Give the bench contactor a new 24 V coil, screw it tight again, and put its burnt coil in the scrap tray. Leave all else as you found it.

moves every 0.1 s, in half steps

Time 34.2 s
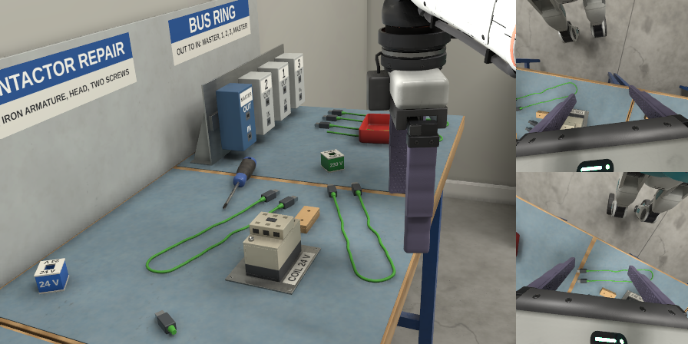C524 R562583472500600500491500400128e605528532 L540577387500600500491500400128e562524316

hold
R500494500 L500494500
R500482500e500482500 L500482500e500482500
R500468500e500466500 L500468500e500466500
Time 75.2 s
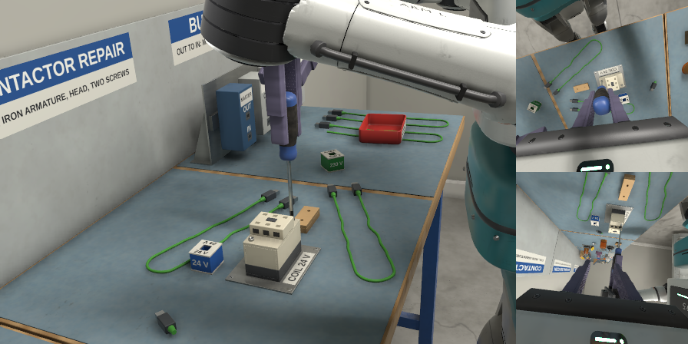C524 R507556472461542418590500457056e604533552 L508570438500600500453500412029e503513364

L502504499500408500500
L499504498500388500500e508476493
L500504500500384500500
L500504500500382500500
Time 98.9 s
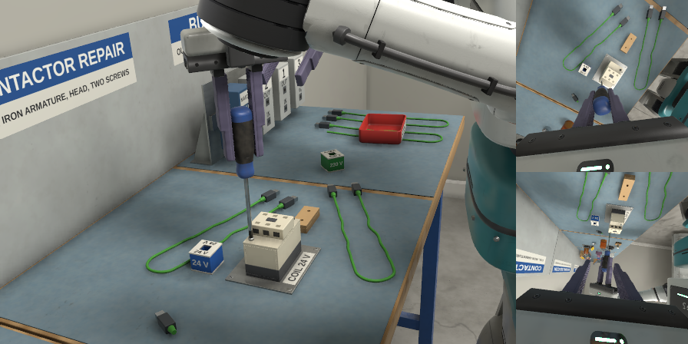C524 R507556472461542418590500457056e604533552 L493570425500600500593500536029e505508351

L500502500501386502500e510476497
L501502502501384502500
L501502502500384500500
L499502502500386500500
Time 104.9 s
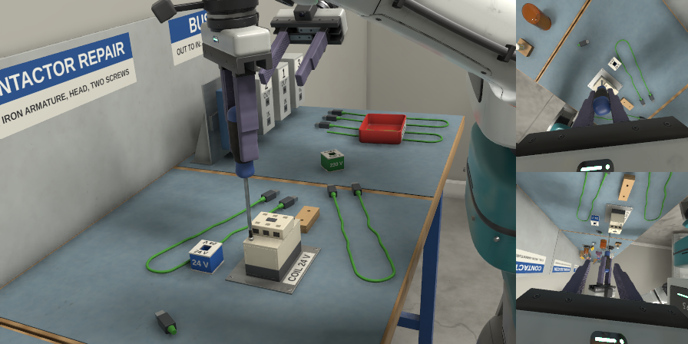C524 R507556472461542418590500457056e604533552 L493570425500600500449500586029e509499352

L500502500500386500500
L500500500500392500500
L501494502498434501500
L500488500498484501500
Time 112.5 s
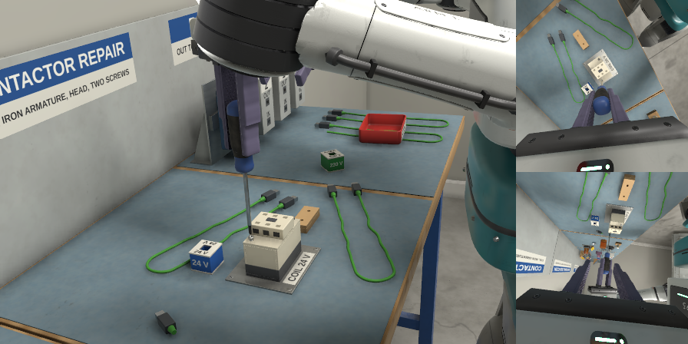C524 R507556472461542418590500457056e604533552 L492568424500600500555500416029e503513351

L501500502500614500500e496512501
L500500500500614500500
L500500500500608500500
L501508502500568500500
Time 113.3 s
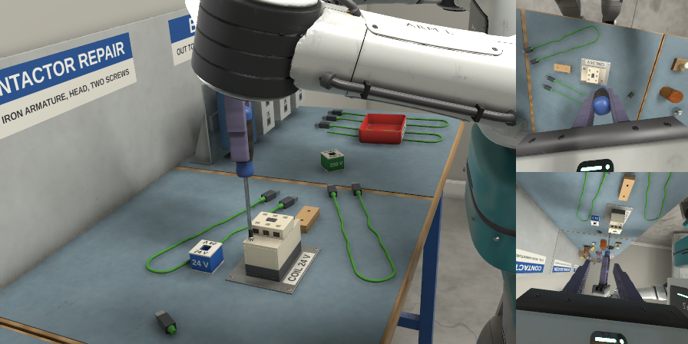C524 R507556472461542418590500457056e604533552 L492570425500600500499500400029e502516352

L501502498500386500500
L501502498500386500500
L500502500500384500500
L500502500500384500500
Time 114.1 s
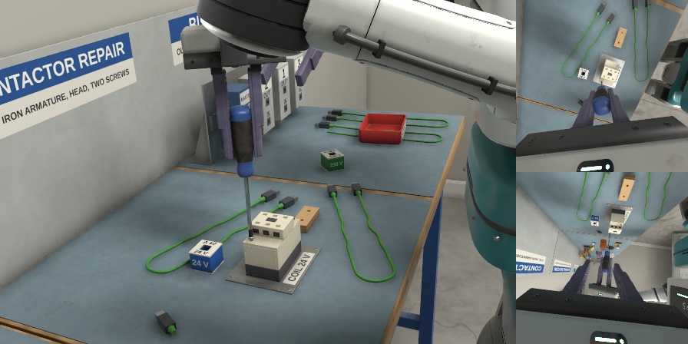C524 R507556472461542418590500457056e604533552 L493570425500600500599500515029e505508351

L500502500500386500500
L501502502500386500500e511476501
L501502502500384500500
L501502502500384500500
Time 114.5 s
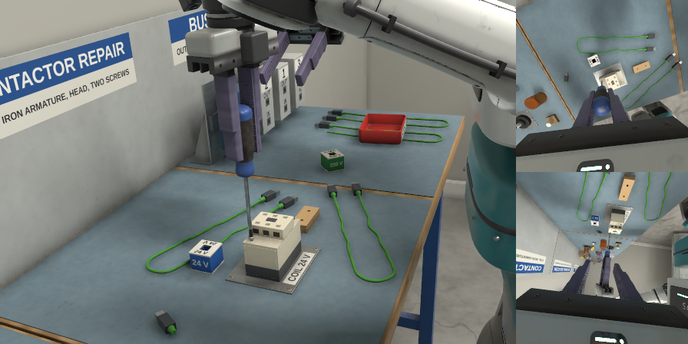C524 R507556472461542418590500457056e604533552 L493570425500600500552500585029e507503351

L501502502500386500500
L501502502500386500500e516472504
L500502500500384500500
L500502500500384500500
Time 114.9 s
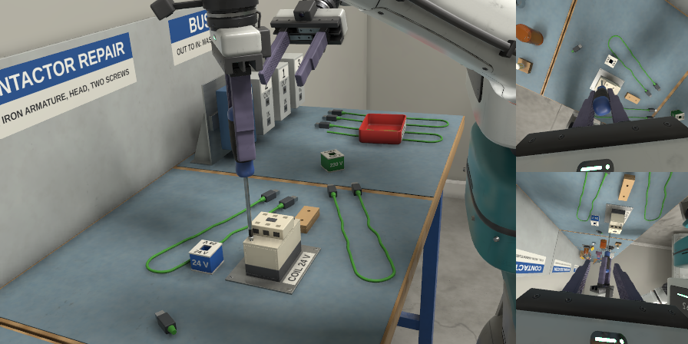C524 R507556472461542418590500457056e604533552 L493570425500600500468500595029e510498352

L501502502500386500500
L499502502500386500500
L498500501500394500500
L498494501500432500500
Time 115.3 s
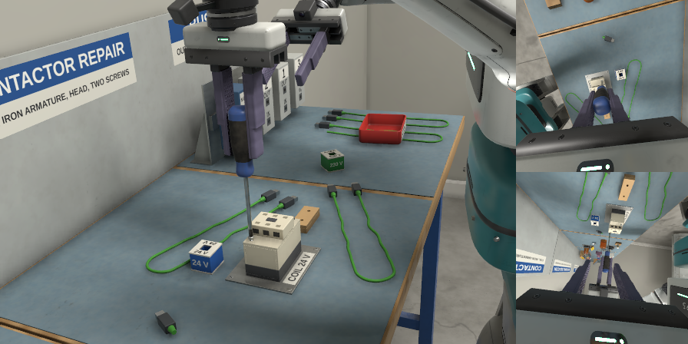C524 R507556472461542418590500457056e604533552 L493570425500600500408500540029e513493353

L500486500500484500500
L500488500500546500500
L500494500500592500500e488514495
L500500500500610500500
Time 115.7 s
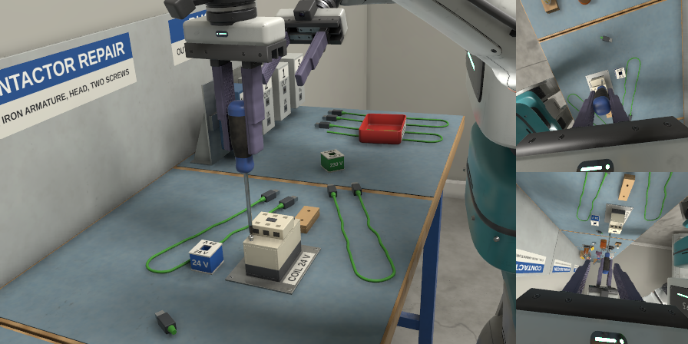C524 R507556472461542418590500457056e604533552 L493568425500600500421500561029e512494353

L500498500501614502500
L501500498500616500500
L501500498500614500500
L500500500500614500500
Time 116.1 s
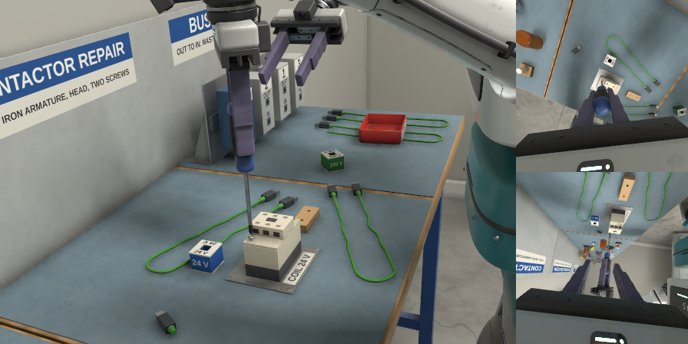C524 R507556472461542418590500457056e604533552 L493568425500600500495500600029e509500351

L500500500500614500500
L499500498500614500500e491518499
L499500498500616500500
L500500500500616500500
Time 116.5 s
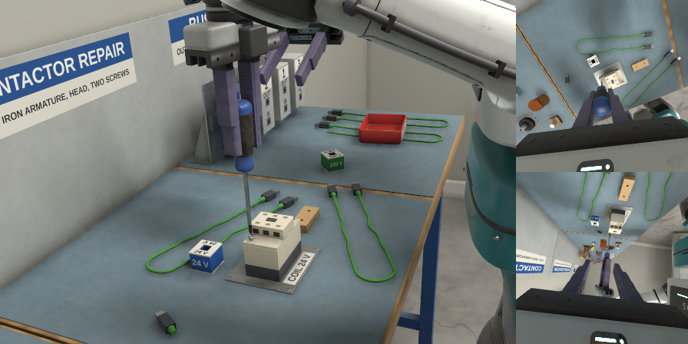C524 R507556472461542418590500457056e604533552 L493568425500600500573500568029e506504351

L498500501500614500500
L498500501500614500500
L499500498500616500500
L500500500500616500500e494516502
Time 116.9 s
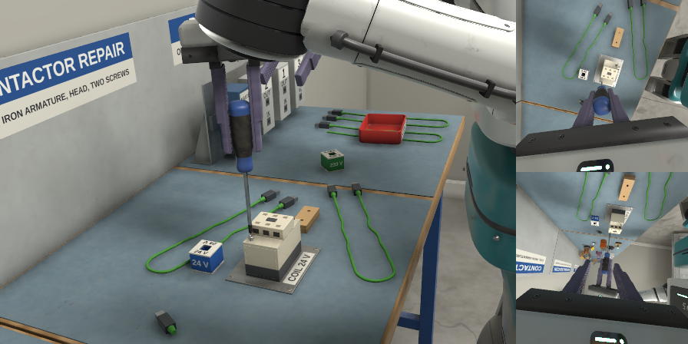C524 R507556472461542418590500457056e604533552 L493568425500600500599500488029e504510351

L500500500500614500500
L499498502500614500500
L498500501498614501500
L500500500500616500500e496512501
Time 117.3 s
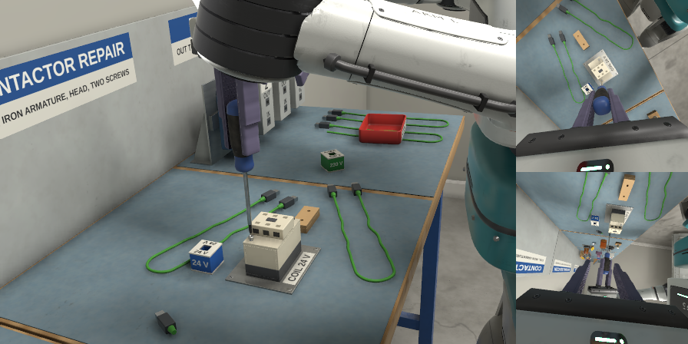C524 R507556472461542418590500457056e604533552 L492568425500600500555500417029e503514351

L500500500500616500500
L500500500500614500500
L501500502500606500500
L501508502500568500500
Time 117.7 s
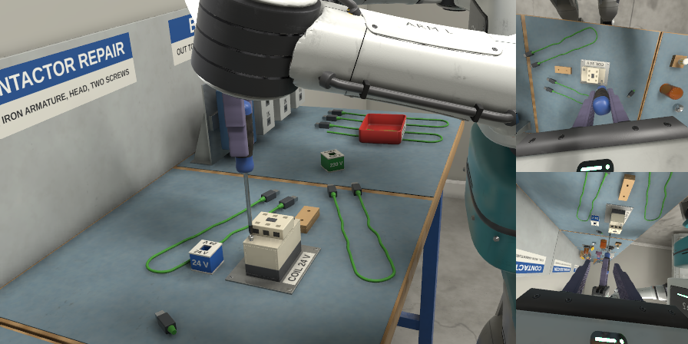C524 R507556472461542418590500457056e604533552 L492568425500600500474500403029e502517352

L501514502
L500512500
L500504500500500500500
hold
hold
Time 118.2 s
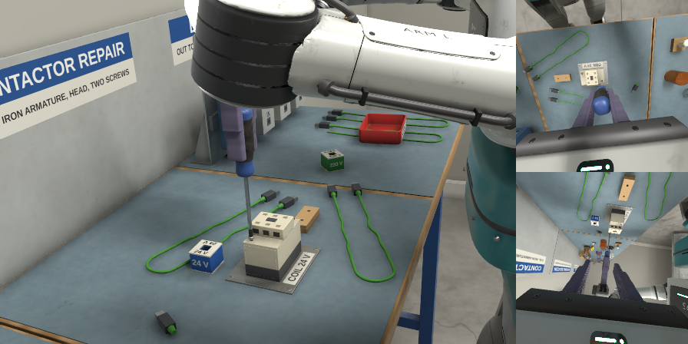C524 R507556472461542418590500457056e604533552 L492570425500600500464500407029e502518352

L500502500500452500500
L500502500500404500500e505482496
L500502500500386500500
L499502498500384500500
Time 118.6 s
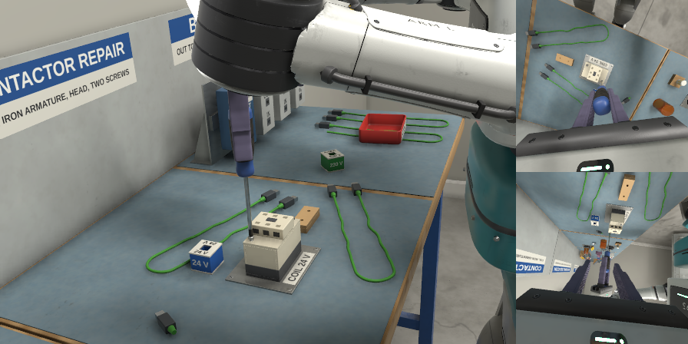C524 R507556472461542418590500457056e604533552 L492570425500600500520500402029e502515352

L499502498500384500500
L501502498500384500500
L502502499500386500500
L502502499500386500500e508478498
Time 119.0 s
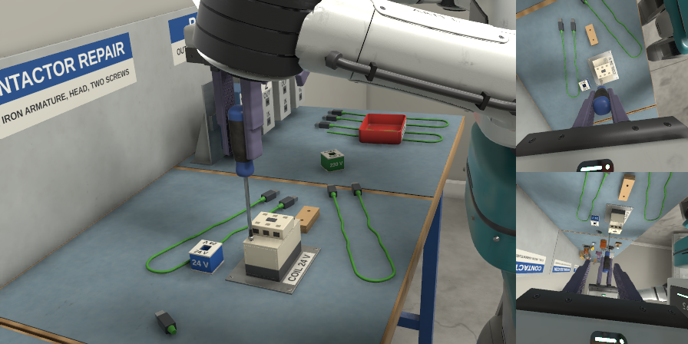C524 R507556472461542418590500457056e604533552 L493570425500600500588500452029e503513351

L500502500500384500500
L500502500500384500500
L500502500500386500500
L502502499500386500500
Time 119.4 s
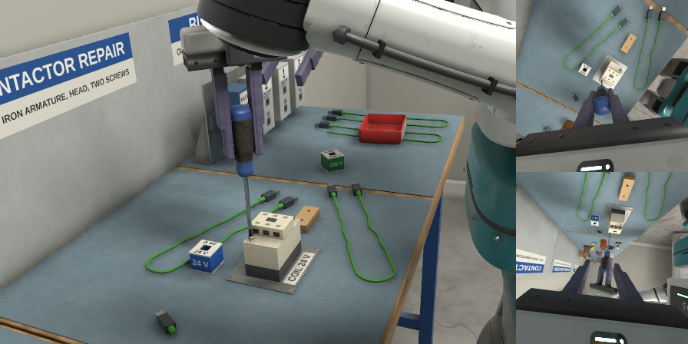C524 R507556472461542418590500457056e604533552 L493570425500600500593500536029e505508351

L502502499500384500500e510476499
L501502502500384500500
L501502502500386500500
L501502502500386500500
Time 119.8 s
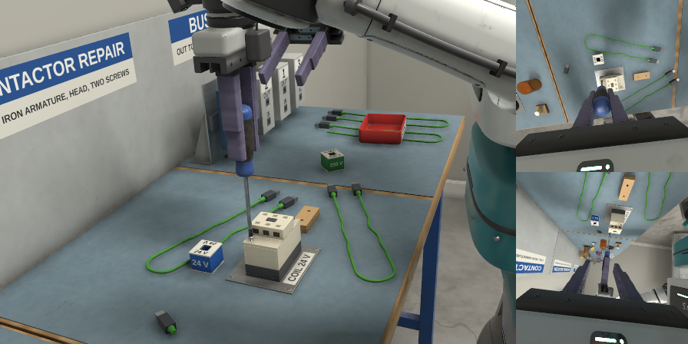C524 R507556472461542418590500457056e604533552 L493570425500600500533500595029e507503351

L501502502500386500500
L501502502500386500500e514472504
L500502500500384500500
L500502500500384500500
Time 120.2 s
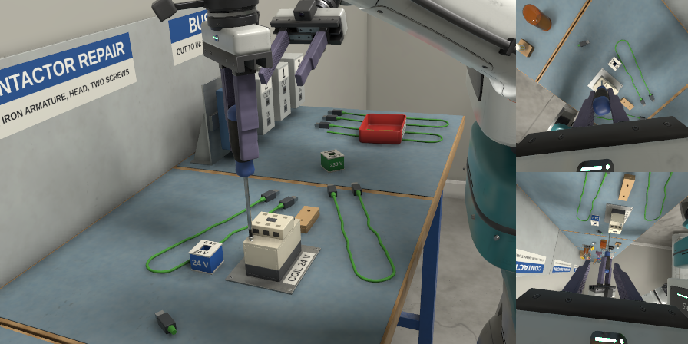C524 R507556472461542418590500457056e604533552 L493570425500600500449500586029e510498352

L498502501500386500500
L498500501500394500500
L500494500500432500500
L500486500500484500500
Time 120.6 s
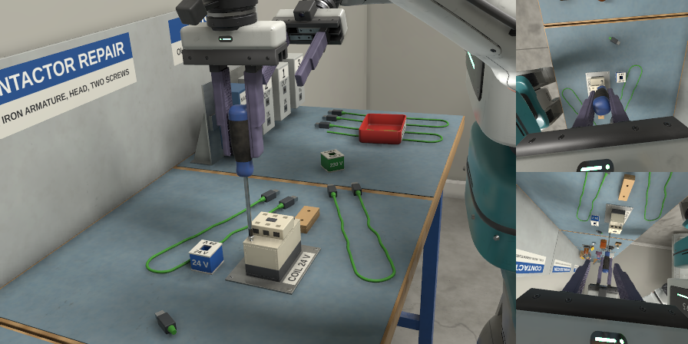C524 R507556472461542418590500457056e604533552 L493569425500600500405500531029e513493353

L500486500500546500500e500502500
L500494500500592500500
L500500500500610500500
L500500500500614500500
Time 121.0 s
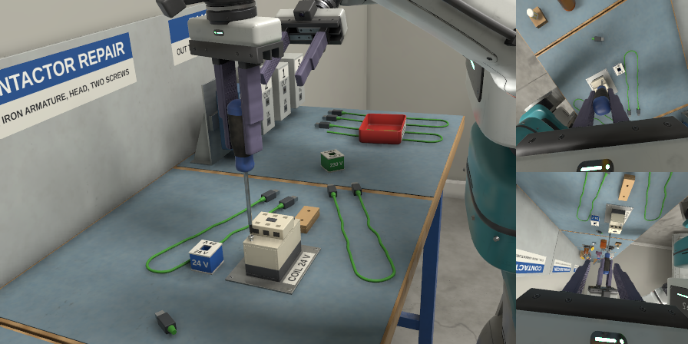C524 R507556472461542418590500457056e604533552 L493568425500600500436500576029e511496352

L500500500500616500500
L500500500501616502500
L499500498501614502500
L499500498500614500500e491518497
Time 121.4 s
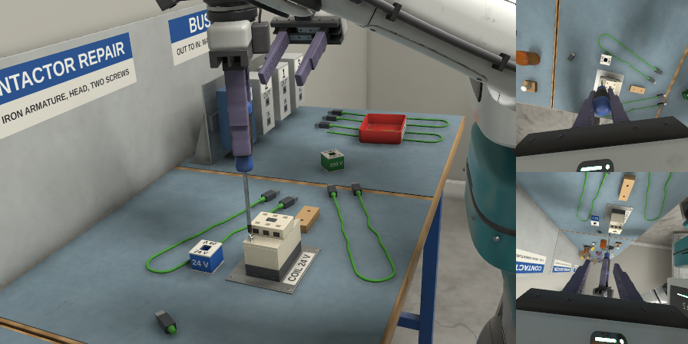C524 R507556472461542418590500457056e604533552 L493568425499600500517500599029e508502351

L500500500500614500500
L500498500500614500500
L500500500500616500500
L500500500500616500500
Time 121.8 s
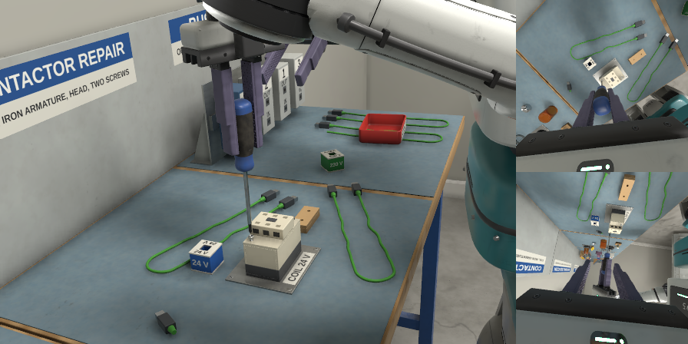C524 R507556472461542418590500457056e604533552 L493568425500600501586500551029e505507351

L499500498498614501500
L500500500498614501500e495514504
L498500501500614500500
L498500501500616500500
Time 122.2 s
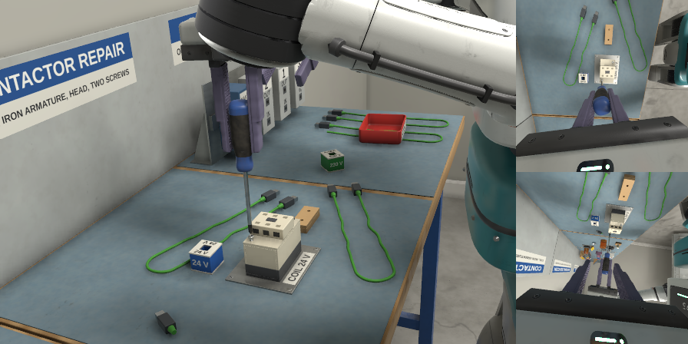C524 R507556472461542418590500457056e604533552 L493568425500600500594500467029e504511351

L498500501500616500500
L501500502500614500500
L500500500498614501500e497510503
L500500500498616501500
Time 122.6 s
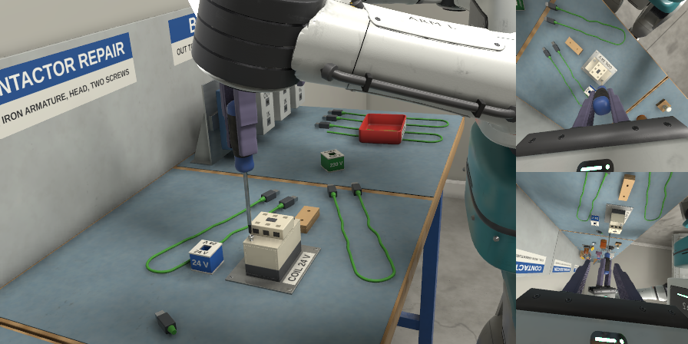C524 R507556472461542418590500457056e604533552 L492568425500600500536500407029e502515351

L501498502500616500500
L501500502500606500500
L500508500500566500500
L500514500498516501500
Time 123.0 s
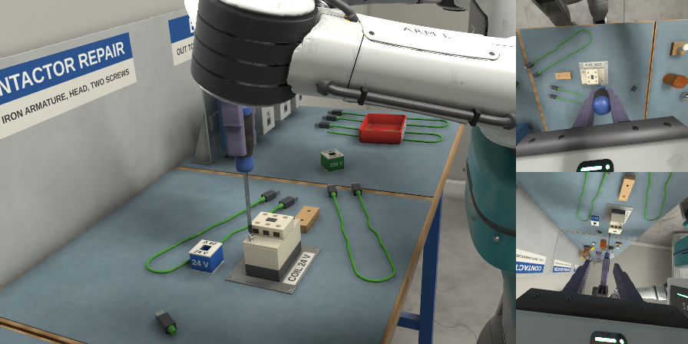C524 R507556472461542418590500457056e604533552 L493569425500600500466500406029e502518352

L500510500500456500500
L500504500500410500500
L499502498500390500500e505484494
L499502498500386500500
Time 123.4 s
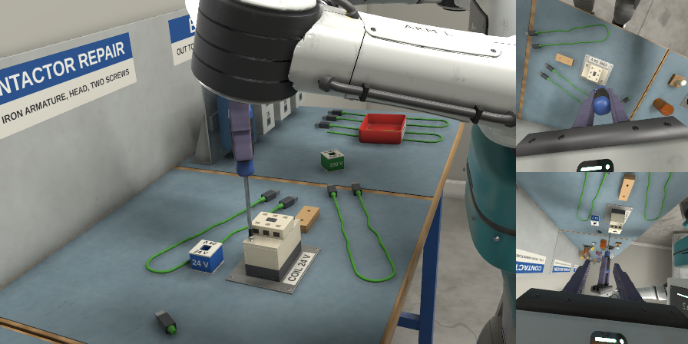C524 R507556472461542418590500457056e604533552 L492570425500600500520500402029e502517352

L499502498500384500500
L500502500500384500500e506482494
L502502499500384500500
L502502499500386500500
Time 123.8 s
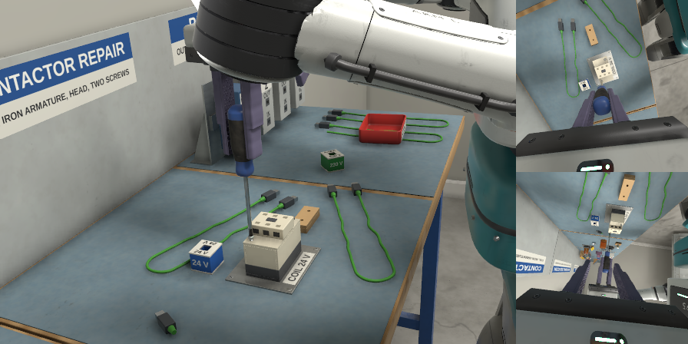C524 R507556472461542418590500457056e604533552 L493570425500600500588500452029e503513351

L502502499500386500500
L500502500500384500500
L500502500500384500500e508478500
L500502500500386500500
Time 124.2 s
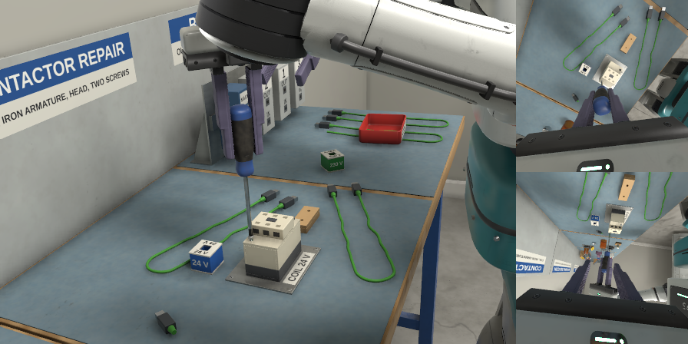C524 R507556472461542418590500457056e604533552 L493570425500600500593500536029e505509351

L502502501500386500500
L501502502500384500500
L501502502500384500500e511474501
L501502502500386500500
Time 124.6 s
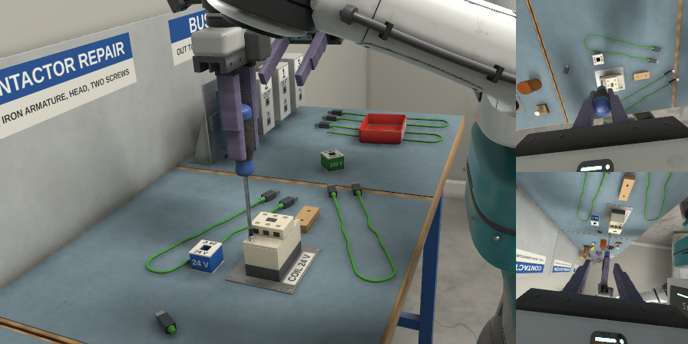C524 R507556472461542418590500457056e604533552 L493570425500600500532500595029e507504351

L500502500500386500500
L500502500500386500500
L500502500500384500500
L501502502500384500500e517472507
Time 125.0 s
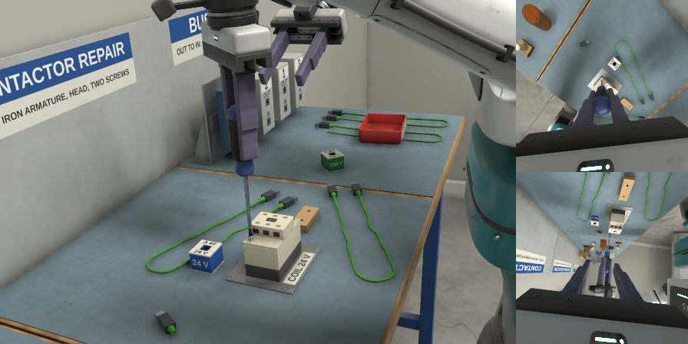C524 R507556472461542418590500457056e604533552 L493570425500600500449500586029e509499351

L500502500500386500500
L498502501500394500500
L498502501500434500500
L500502500500476500500
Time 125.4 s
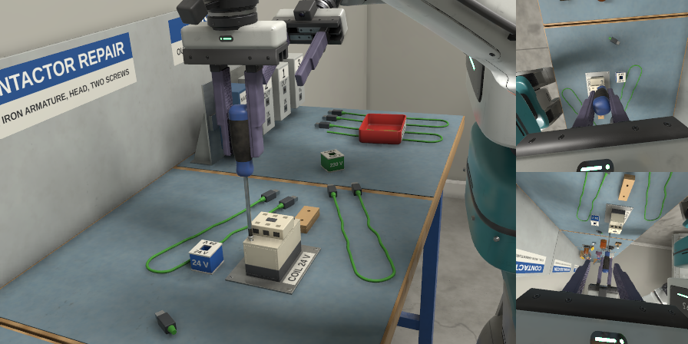C524 R507556472461542418590500457056e604533552 L493570425500600500405500531029e512494353

hold
hold
L500480500
L499458496
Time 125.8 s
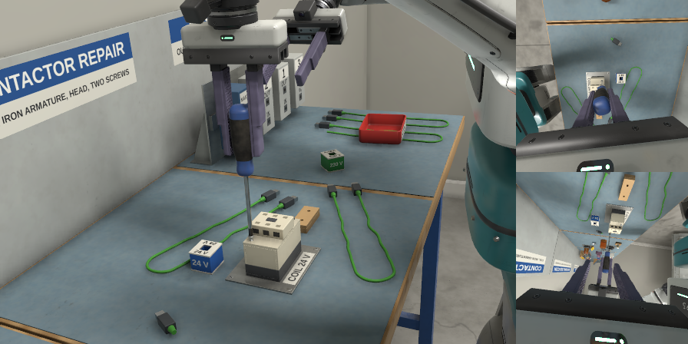C524 R507556472461542418590500457056e604533552 L493568425500600500404500529029e513494353

L500440479
R499502498503498503529 L501438456
R499510490517488516500 L503456428
R497518482532478530500 L503478407
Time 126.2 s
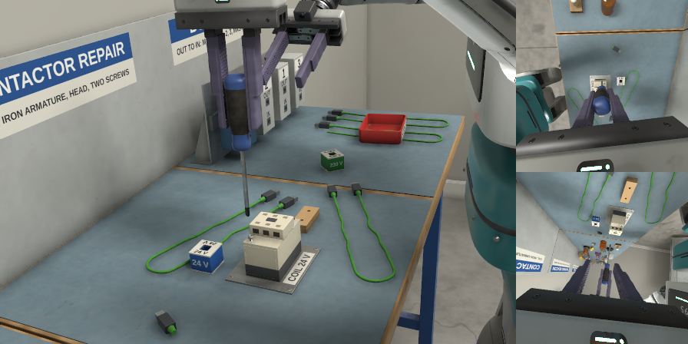C524 R507557472462545419592507461056e603533552 L493557416499600501404499529029e516491344

R495524476543470539500 L504488396
R497526476549464544500e463478495 L504490396
R497528476549458544500e456478493 L504490396
R497528476548456542500e455478491 L504490398
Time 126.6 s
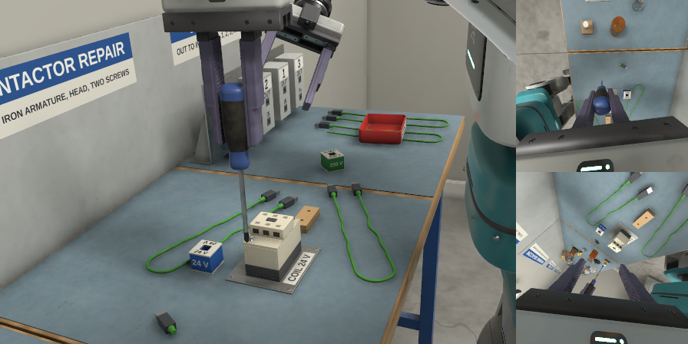C524 R506563466466560428590544495085e595529551 L494554393499600501404499530029e522494323

R495528476546454540500 L504490398
R497526476545450538500 L502490397e541528429
R497528476544448535500 L502490399
R497526478543446533500 L504490405
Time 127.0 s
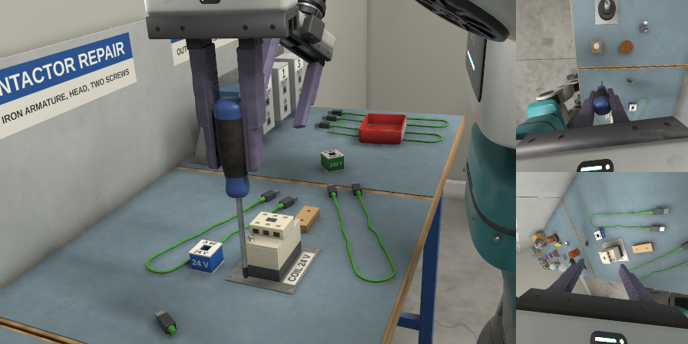C524 R505569461472575440566561544085e583525548 L494552371499600501405499530029e531501306

R497526478542444529500 L502492424
R495526478542442527500 L501494448
R495526478539440526500 L501498475
R497526478538438522500e442474461
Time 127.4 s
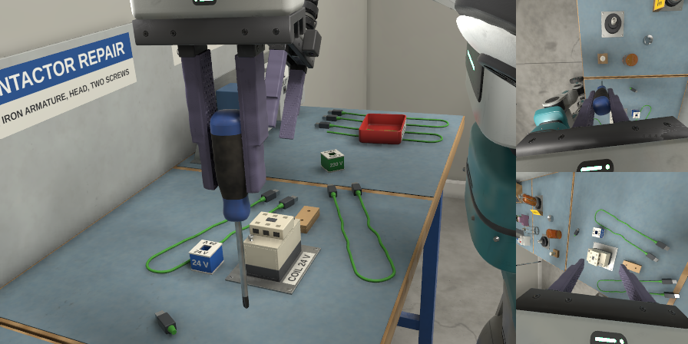C524 R505575456479587455524550583085e570521541 L495551359500600501404500530029e536506299

R497526478537436518500
R497524478536434516500
R497524478533432513500
R497524478532432509500
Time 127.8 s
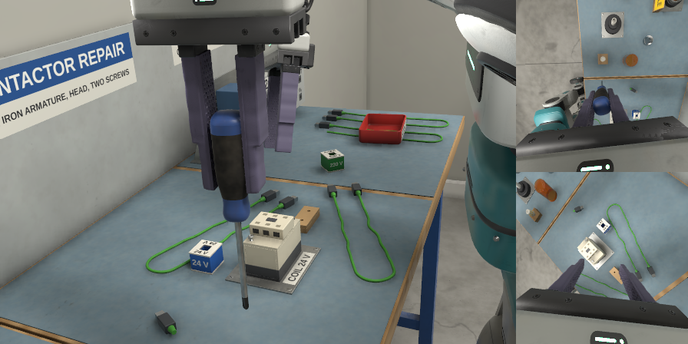C524 R504580451487595471474525593085e557517531 L495551359500600500404500530029e536506299

R497524478531430507500
R497524478528430504500
R496526474527430500500
R496528468525432499500 L500498500
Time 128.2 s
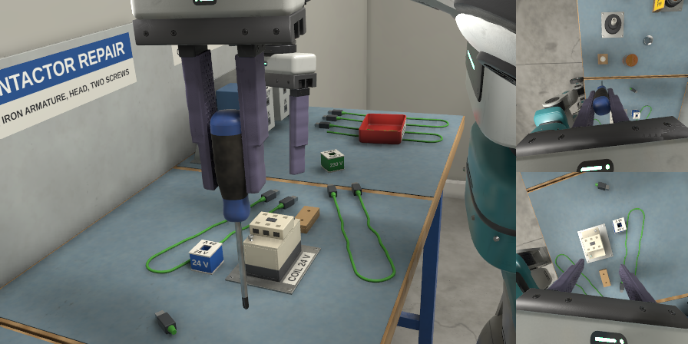C524 R503585446495599488428505570085e546517518 L495551359500600500404500530029e536506299

R493534450520440498500e452498418
R488538439515454495500e455504413
R489532443510474497500e466512429
R491524457
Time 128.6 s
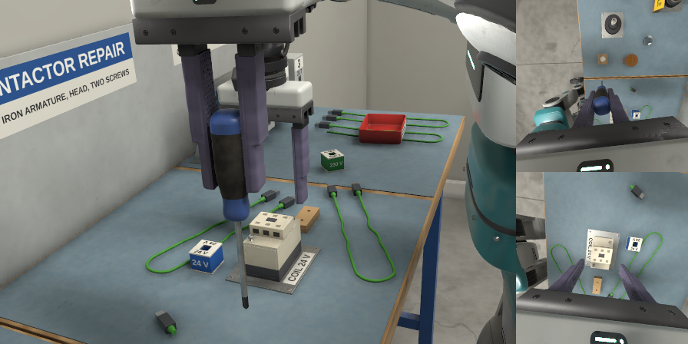C524 R501593434501600500409501541085e536518500 L495551358500600500404500530029e536506299

R495512476
hold
hold
hold
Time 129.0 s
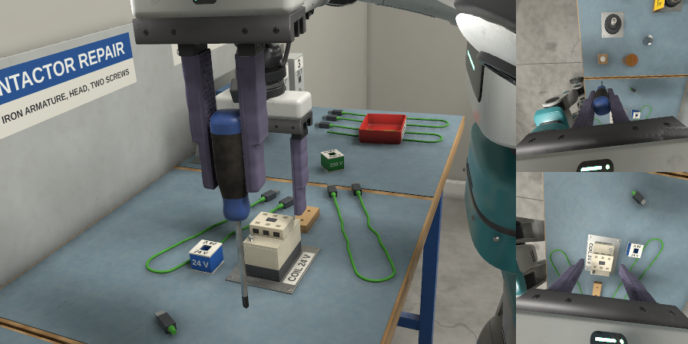C524 R500594431500600500409500541085e535519498 L495551359500600500405500530029e536506299

hold
R514504510500500500460
R526508523500500500460
R532506530500500500460
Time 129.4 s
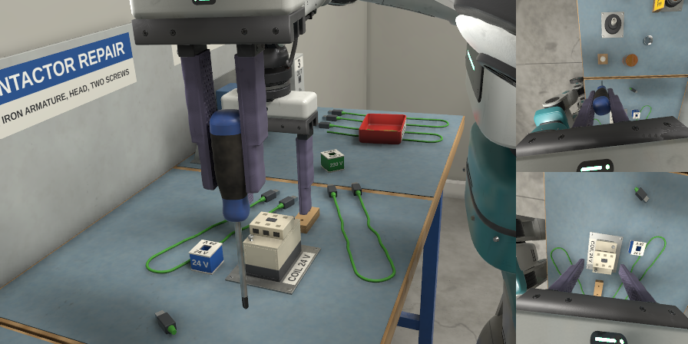C524 R503595434500600500409500541079e536519501 L495551359500600500404500530029e536506299

R534508529500500500460
R525518520500500500464
R514530510
R506532505
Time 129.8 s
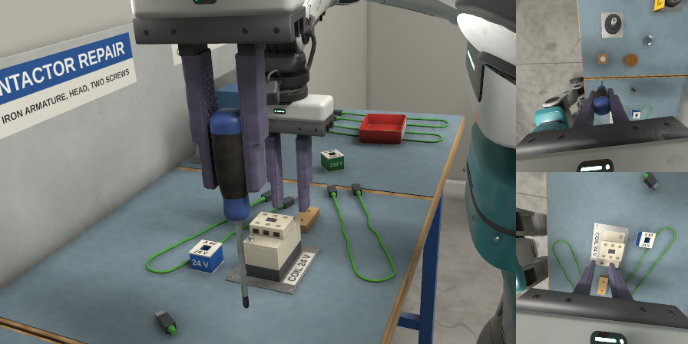C524 R509599438500600500409500541022e538520507 L495551359500600500404500530029e536506299

R501528502
R500518500
R500508500500500500479
hold
